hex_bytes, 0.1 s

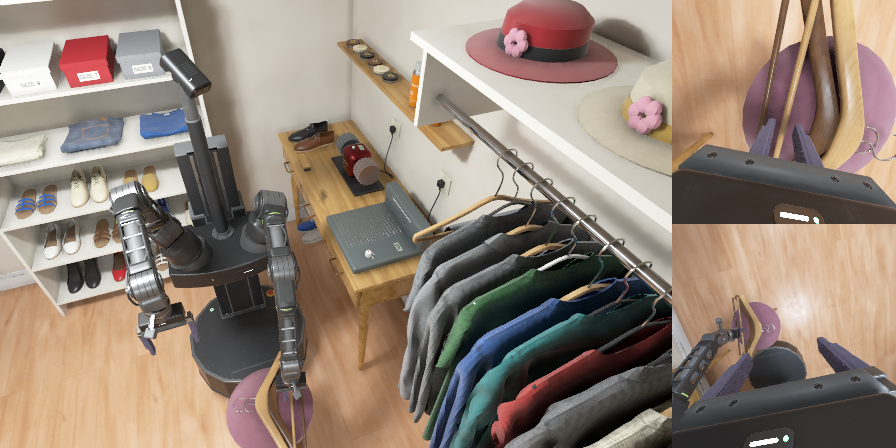R -469 1074 656, 0 100 0, -94 0 -34, 110. L -188 1639 761, -6 100 0, -99 -6 -14, 31. Camera 2142, -1 68 73, 100 1 0

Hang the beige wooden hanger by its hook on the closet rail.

800800800800800800000809802844800800800B7D
